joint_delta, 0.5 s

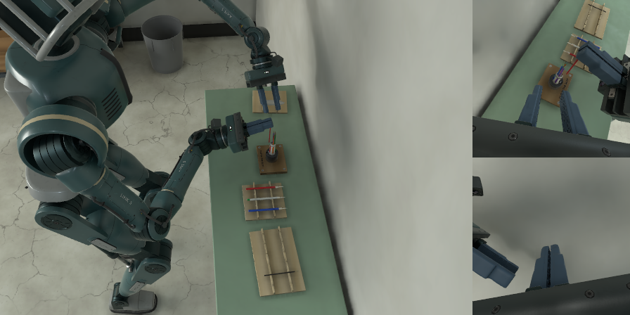R joints 26 9 -67 89 -82 -64 -83, 528 11 180, 95 2 32, 2 -100 0, 2. L joints 96 39 -114 87 -51 37 -50, 548 89 162, 17 -64 -75, -97 -26 0, 28. Torso joints 373. Base. Camera 374 -865 1154, 4 61 -79, 100 -8 0

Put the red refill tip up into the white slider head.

R507496502478498505516498 B500500500
